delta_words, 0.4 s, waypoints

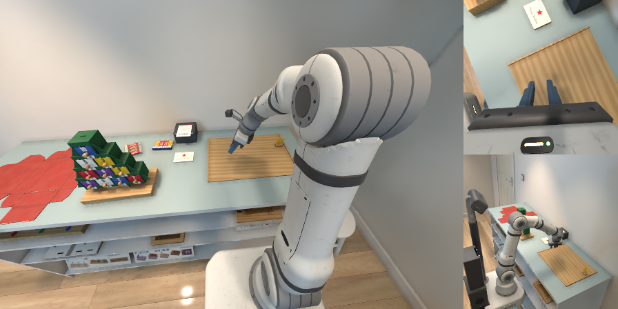R 1 458 516, -43 90 11, 24 0 97, 24. Base. Camera 584, 0 69 72, 100 0 0

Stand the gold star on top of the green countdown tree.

R right 141 down 7 away 83 tipaway 1 ccw 13 tipleft 4 B500500500
